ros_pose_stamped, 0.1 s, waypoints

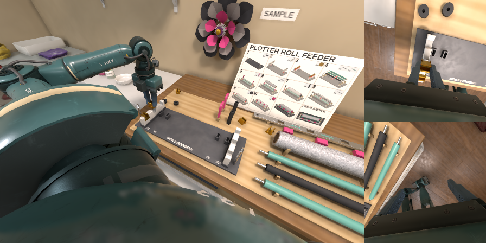R 329 -328 1042, 0 0 -100, -34 -94 0, 110. L 274 496 955, 0 0 -100, 33 -94 0, 24. Base. Head 50 45. Camera 82 62 1295, 45 54 -71, 77 -64 0
right_pose: {position: {x: 0.3292, y: -0.3279, z: 1.0423}, orientation: {x: -0.985, y: 0.171, z: 0.002, w: 0.001}}
right_gripper: {position: 0.1100}
left_pose: {position: {x: 0.2739, y: 0.4963, z: 0.9546}, orientation: {x: -0.986, y: -0.169, z: 0.000, w: 0.001}}
left_gripper: {position: 0.0243}
base: {forward: 0.0000, left: 0.0000, turn_left: 0.000}
head: {pan: 0.873, tilt: 0.787}

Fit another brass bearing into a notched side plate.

right_pose: {position: {x: 0.3292, y: -0.3269, z: 1.0430}, orientation: {x: -0.985, y: 0.171, z: 0.002, w: 0.001}}
left_pose: {position: {x: 0.2730, y: 0.4952, z: 0.9475}, orientation: {x: -0.986, y: -0.169, z: 0.000, w: 0.001}}
left_gripper: {position: 0.0004}
base: {forward: 0.0005, left: 0.0004, turn_left: 0.000}
head: {pan: 0.870, tilt: 0.785}
